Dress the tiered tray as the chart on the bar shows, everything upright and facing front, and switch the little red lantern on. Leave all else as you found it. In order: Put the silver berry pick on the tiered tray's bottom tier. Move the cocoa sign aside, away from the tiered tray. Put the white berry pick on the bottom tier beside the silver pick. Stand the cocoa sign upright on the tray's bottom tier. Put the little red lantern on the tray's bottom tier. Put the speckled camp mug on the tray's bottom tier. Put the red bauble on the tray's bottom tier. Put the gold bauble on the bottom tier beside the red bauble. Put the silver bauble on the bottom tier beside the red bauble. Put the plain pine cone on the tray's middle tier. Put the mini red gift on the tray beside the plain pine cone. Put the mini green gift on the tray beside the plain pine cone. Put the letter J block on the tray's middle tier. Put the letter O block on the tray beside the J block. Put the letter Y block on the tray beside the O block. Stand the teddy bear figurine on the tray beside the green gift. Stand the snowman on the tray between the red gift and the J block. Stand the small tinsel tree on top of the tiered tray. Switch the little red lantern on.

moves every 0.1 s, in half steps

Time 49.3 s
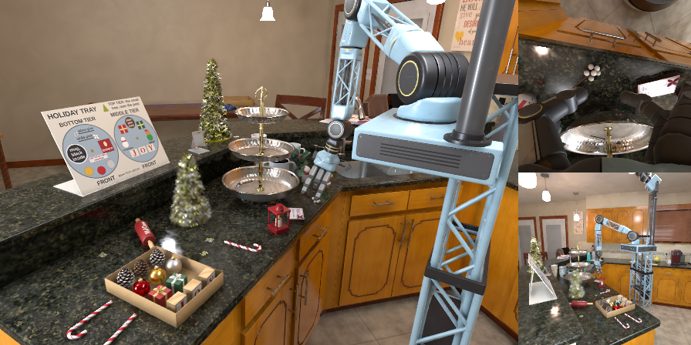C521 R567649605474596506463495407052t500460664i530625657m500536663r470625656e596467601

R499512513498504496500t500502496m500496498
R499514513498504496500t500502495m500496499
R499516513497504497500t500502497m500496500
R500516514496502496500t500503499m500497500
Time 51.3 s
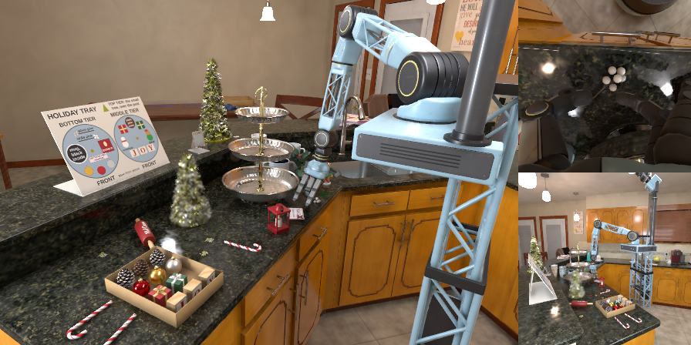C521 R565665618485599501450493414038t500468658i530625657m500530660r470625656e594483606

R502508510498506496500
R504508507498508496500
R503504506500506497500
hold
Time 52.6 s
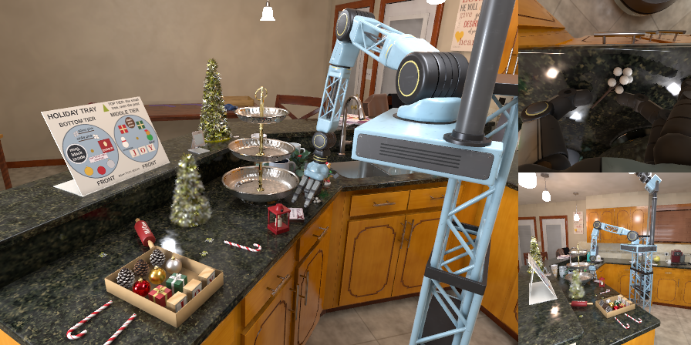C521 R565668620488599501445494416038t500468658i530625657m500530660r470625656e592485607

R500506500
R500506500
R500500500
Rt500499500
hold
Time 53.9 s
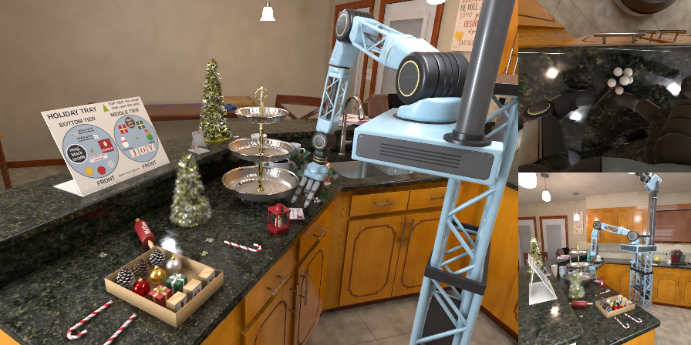C521 R565668620488599501445494416030t500472658i530625657m500525660r470625656e591486607

Rm500495500
Rt500503500m500495500
Rt500503500m500495500
Rt500504500m500495500
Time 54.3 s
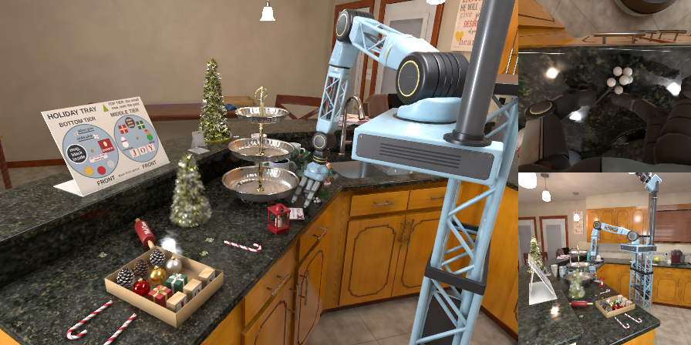C521 R565668620488599501445494416021t500475658i530625657m500520660r470625656e591486607

Rt500504500m500495500
Rt500504500m500495500
Rt500504500m500495500
Rt500504500m500495500
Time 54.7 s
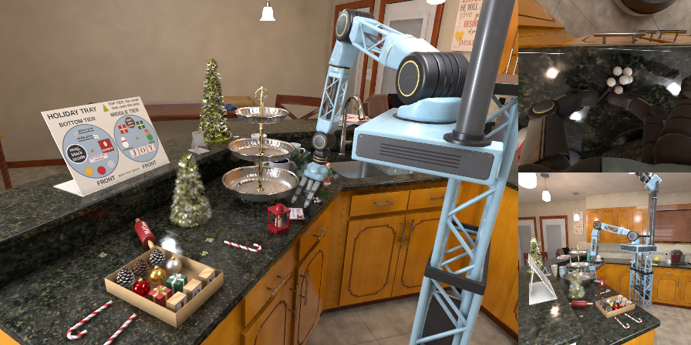C521 R565668620488599501445494416011t500479658i530625657m500514660r470625656e591486607

Rt500505500m500495500
Rt500505500m500495500
Rt500505500m500495500
Rt500505499
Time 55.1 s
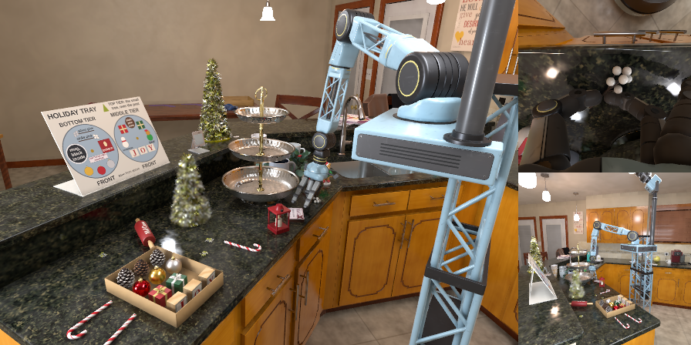C521 R565668620488599501445494416003t500483659i530625657m500509661r470625656e591486607

Rt500501498i500499501m500497498r500498502
R501502499t500502497i500493506m500495496r500494506
Rr500493506
R500502500t500503499i500492506m500495498r500492506
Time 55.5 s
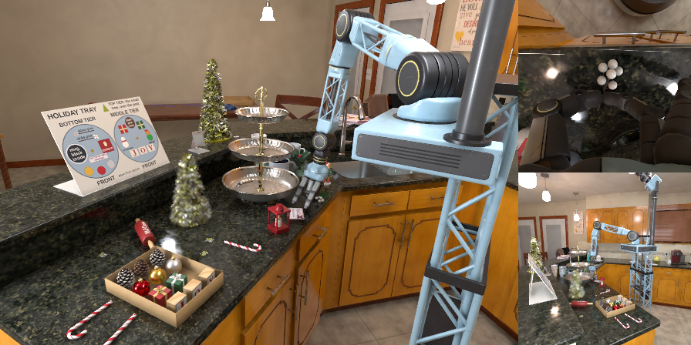C521 R565668620488599501445494416000t500485657i530620661m500506658r470620661e591486607

Ri500492506m500497499r500492506
R500502500i500492506r500492506
Ri500492505m500497499r500492505
Ri500492505r500492505
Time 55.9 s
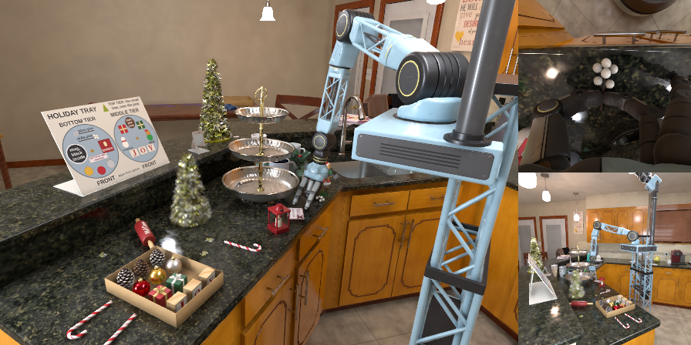C521 R565668620488599501445494416000t500486657i530614666m500506659r470612667e592486607

Ri500492505r500493504
Ri500492505r500493504
hold
hold
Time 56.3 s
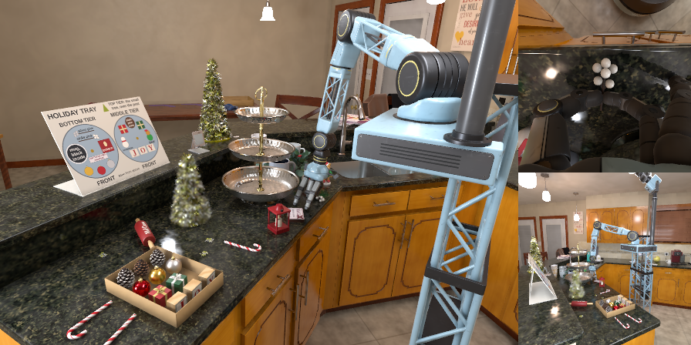C521 R565668620488599500445493416000t500486658i530611667m500506659r470603672e593486607

Ri500492505r500497502
hold
hold
R500496500
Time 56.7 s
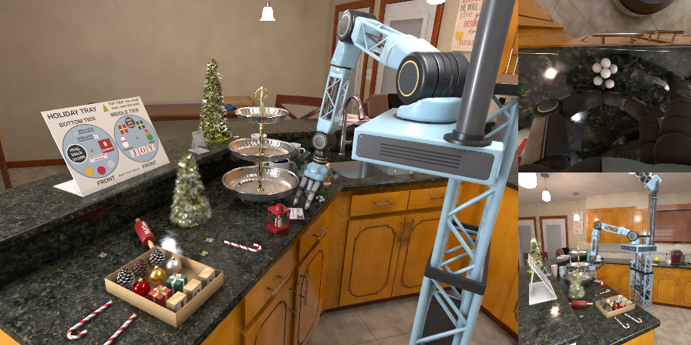C521 R565668620487599500446493416000t500486658i530610668m500506659r470602673e594486608

R501494501t500503499i500492505
R508492500504498498500i500492505r500499500
R517492497504494498500
R518488495504494498500
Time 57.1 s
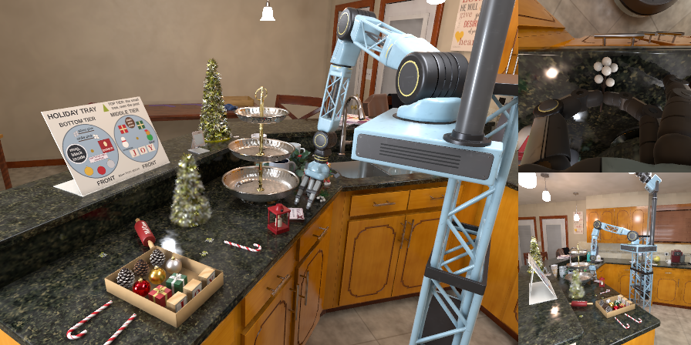C521 R566667619488599501446494416000t500486658i530605671m500506659r470600674e593484607

R517484497504494501500
R517478497506494503500
R518474498504494504500i500499500m500495498
R510480498
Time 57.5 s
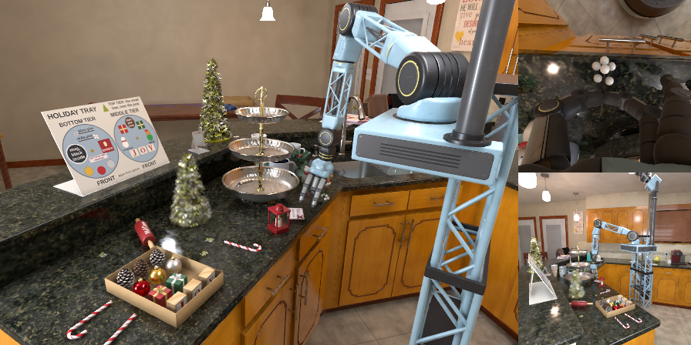C521 R570662619486599504451496413000t500487657i530601674m500506660r470600673e594480605

R504492498
hold
hold
R509476503506498506500
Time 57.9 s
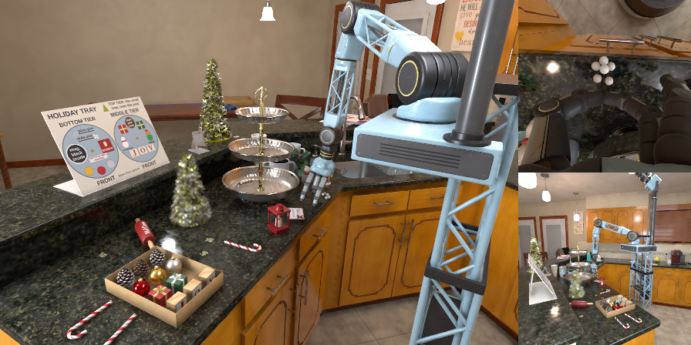C521 R570662619486599504451496413000t500487657i530601673m500505660r470600673e595479605

R517446505512496511500
R524414512517492519500
R522396521522490526500
R519386535522488532500e611420470
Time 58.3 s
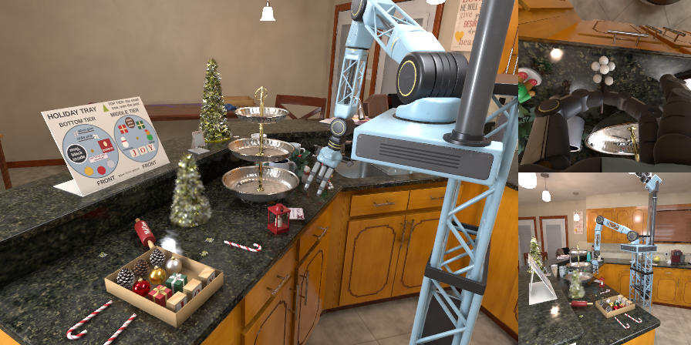C521 R574646622474595514455501410000t500487657i530601673m500504660r470600673e605466601

R512386545521488533500e601428466
R507400551519484532500e590446469
R500416550515482531500e594470476
R497428552511480529500e575482483
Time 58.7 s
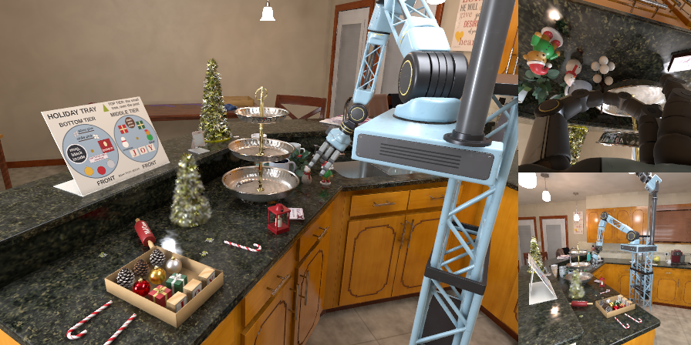C521 R575625631452585522465504407000t500487657i530601673m500504660r470600673e623453595

R493440557508476527500e528492494
R485448560506472525500e486502503
R475458561505468524500e479518513
R471464569502462524500
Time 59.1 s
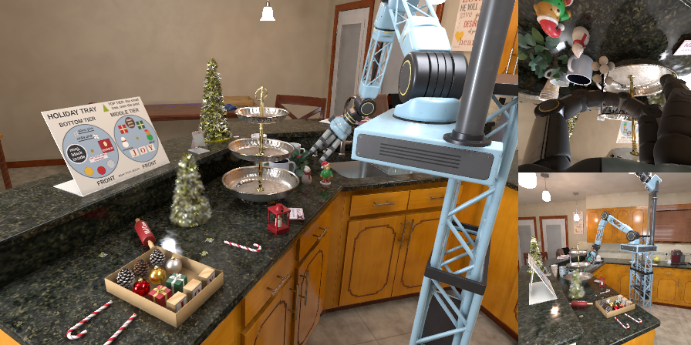C521 R572614641436575517479504402000t500487657i530601673m500504660r470600673e624453594

R464476573499454524500
R451494569498448523500
R439512558498446520500
R433526544498448517500
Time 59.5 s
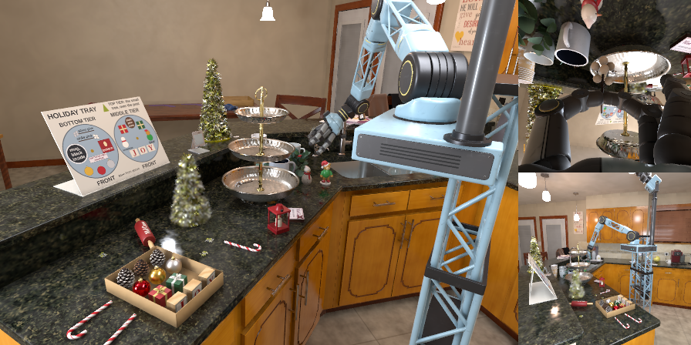C521 R562610656423563488517502401000t500487657i530601673m500504660r470600673e619468603

R431540531498450514500
R428552515499452513500
R428554500499456510500
R440544490500468508500e465584516
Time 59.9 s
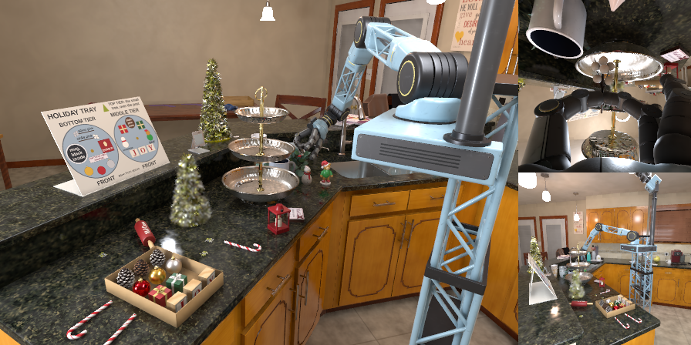C521 R548619659427556460550503413000t500487657i530601673m500504660r470600673e608493611

R460530487500482506500
R483512492500492503500
hold
hold
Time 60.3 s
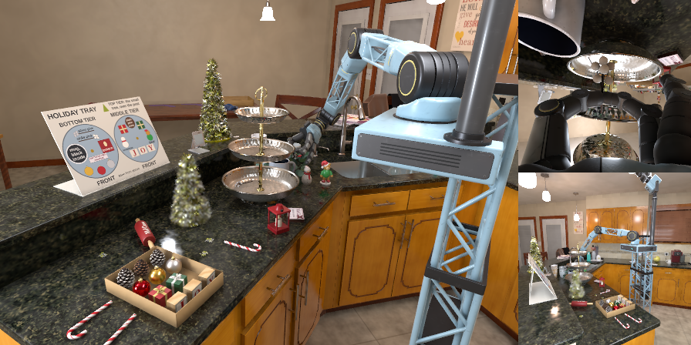C521 R542623657430554454558504418000t500487657i530601673m500504660r470600673e605501612

R500500500501502501500
R500500500
hold
hold
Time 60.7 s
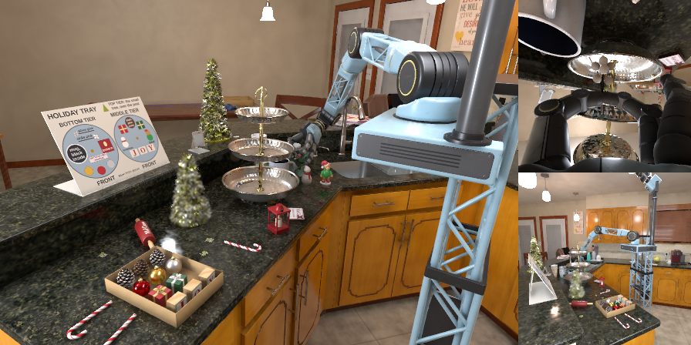C521 R542623657429554454557505418000t500487657i530601673m500504660r470600673e605500612

R486504498492496512500
R470510496484492523500
R454520487478490532500
R443520479478490534500
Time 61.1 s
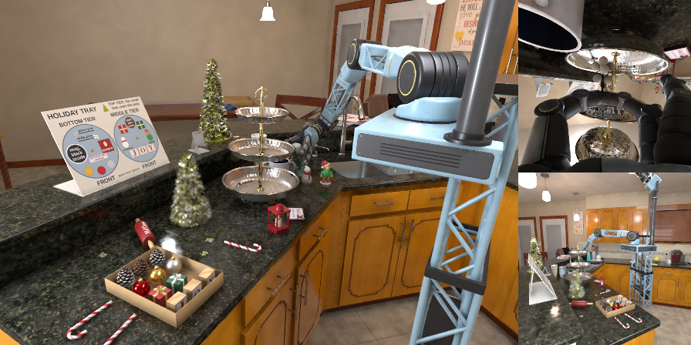C521 R537625656426541447560505420000t500487657i530601673m500504660r470600673e606514614

R445520467482494527500
R451520464488498519500
R458522466
R461524466497504503500e492508500
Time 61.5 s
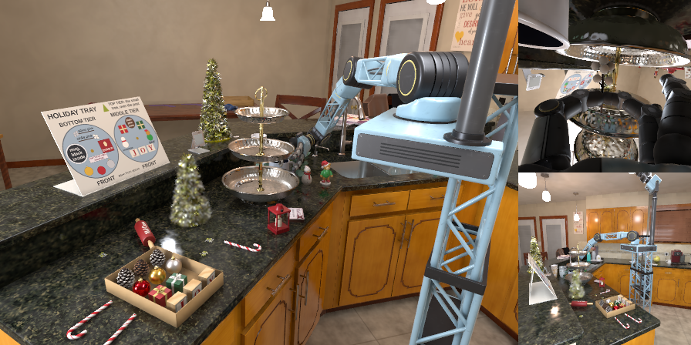C521 R528628650423525441562506422000t500487657i530601673m500504660r470600673e603528614

R455524466503508497500t500502499i500499500m500496497r500499500e492480500
R452528463505510491500
R448532465504510487500
R447538466502508483500
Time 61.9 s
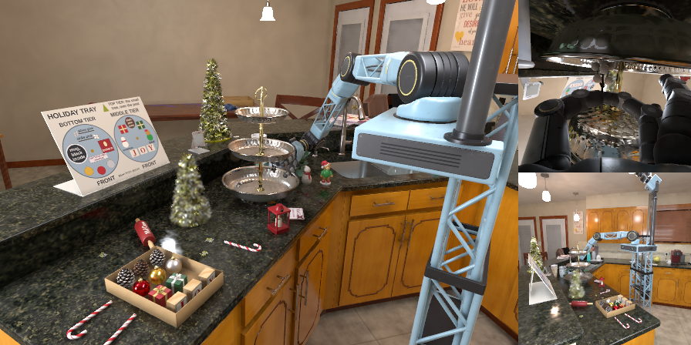C521 R517635643421529446557505418000t500487657i530600673m500504660r470599674e599524613

R446536473500502483500
R447528480500496483500
R454526484500494486500
R462520488501494490500
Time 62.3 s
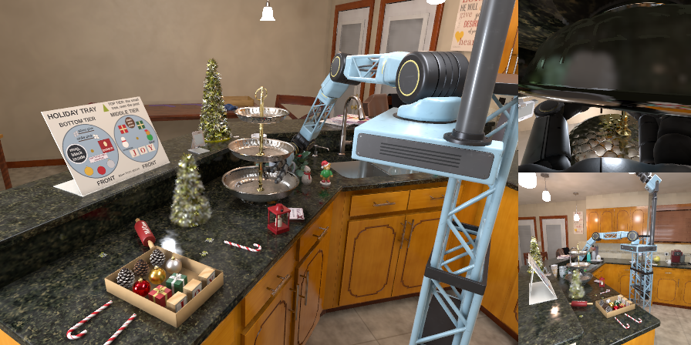C521 R506642638425538445558498419000t500487657i530600673m500504660r470599674e589524611

R470518488503494494500
R474514489504496496500
R483508492503498497500
hold
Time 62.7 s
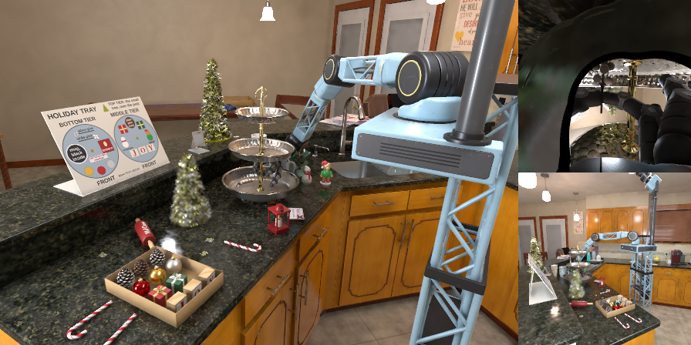C521 R501645636428541444561498421000t500487657i530600673m500504660r470599674e583526610

hold
hold
hold
R500502500
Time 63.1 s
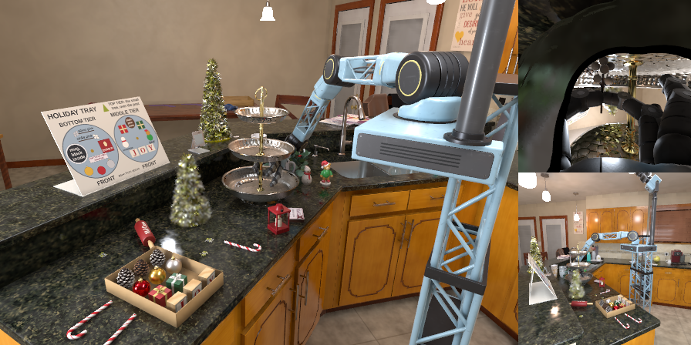C521 R501645636428541444561498421000t500487657i530600673m500504660r470599674e583526610

R500504500
R501506499
hold
R500500500
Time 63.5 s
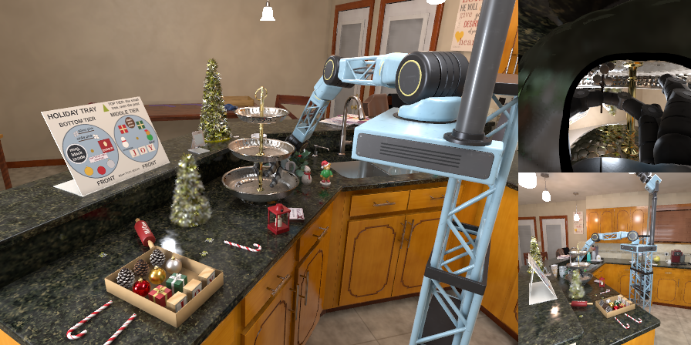C521 R501645636428541444561498421000t500487657i530600673m500504659r470599674e583527610

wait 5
Rt500501500m500496498
Rm500499499
Rt500499500m500501500
hold
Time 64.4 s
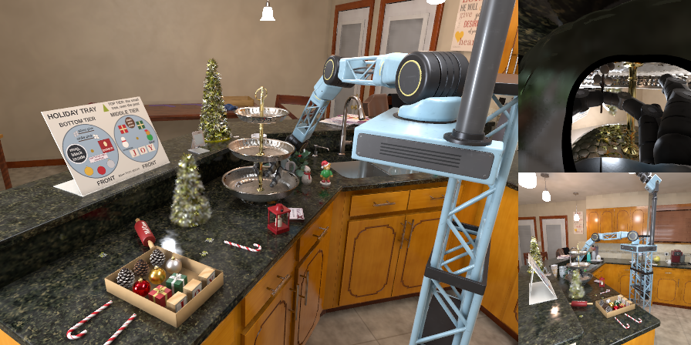C521 R501645636428541444561498421000t500487657i530600673m500505660r470599674e583527610

Rt500498500m500501500
Rt500498500m500502500
Rt500496500m500504500
Rt500493500i500508496m500509500r500508496
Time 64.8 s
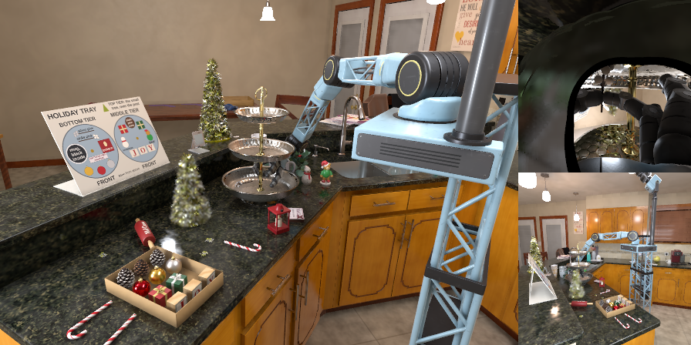C521 R501645636428541444561498421000t500485657i530600673m500507660r470599674e583527610

Rt500490500i500516490m500513500r500516490
Ri500518488m500511500r500519488
Rt500496500i500516489r500516489
Ri500511492r500510492
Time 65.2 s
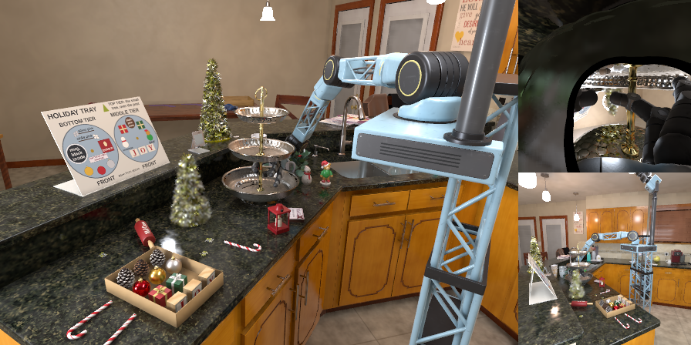C521 R501645636428541444561498421019t500476657i530618662m500519659r470618662e583527610

Rt500501501m500502501r500506496
hold
Ri500502499
Rt500501500r500501499
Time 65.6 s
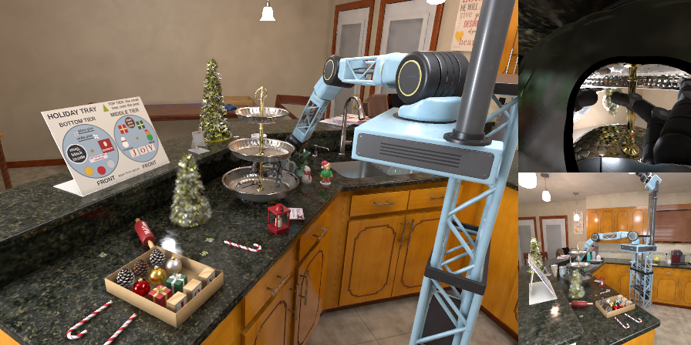C521 R501645636428541444561498421020t500477658i530624657m500521660r470624657e583527610

hold
R503498500
R513492504500502500500
R527488509499504501500i500502498
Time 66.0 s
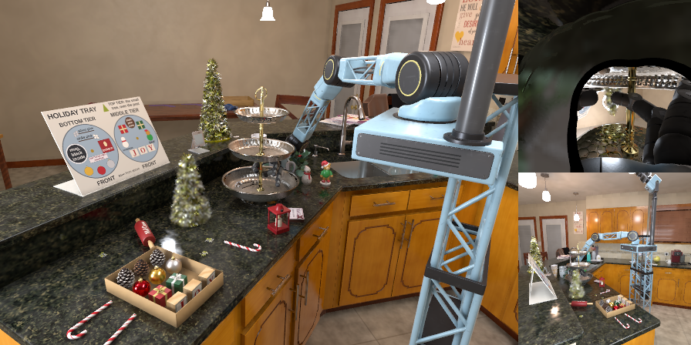C521 R501645636428541444561498421020t500477658i530623658m500521660r470624657e584526610

R537482513499506504500
R543478516500506506500
R549472521500504506500
R554468527499500504500
